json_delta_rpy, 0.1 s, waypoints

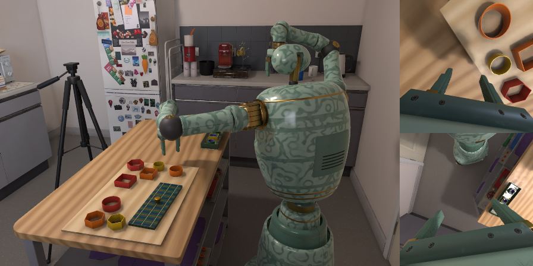R 387 -140 394, 0 0 -100, 0 100 0, 110. L 418 455 71, 1 0 -100, -5 100 0, 63. Base. Camera -877 953 695, 83 -42 -36, -46 -89 -2

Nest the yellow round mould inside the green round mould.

{"right": {"position": {"x": -0.1, "y": -0.2, "z": -0.1}, "rotation": {"roll": -0.2, "pitch": -0.2, "yaw": 0.0}}, "left": {"position": {"x": -13.3, "y": 27.0, "z": -1.8}, "rotation": {"roll": 0.0, "pitch": 0.0, "yaw": -3.6}, "grip": 0.58}, "base": {"forward": 0.2, "left": -0.4, "turn_left": 0.0}}
